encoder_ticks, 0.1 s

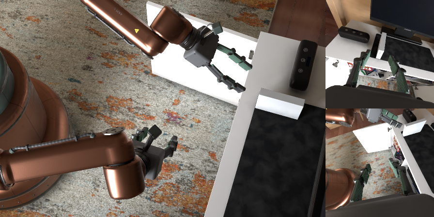R joints 43 23 -26 71 76 -76 -66, 669 -58 679, 0 70 -71, 100 0 0, 66. L joints 33 10 -20 56 -14 -29 42, 819 230 612, 81 0 -59, 0 -100 0, 66. Torso joints 327. Camera 881 -548 1829, -17 44 -88, 95 32 -3
2541,2308,1757,2859,2911,1187,1300,66,2422,2166,1819,2683,1892,1714,2521,66,327

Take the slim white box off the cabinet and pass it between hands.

2541,2322,1765,2907,2911,1172,1332,66,2415,2184,1811,2752,1917,1666,2505,66,309
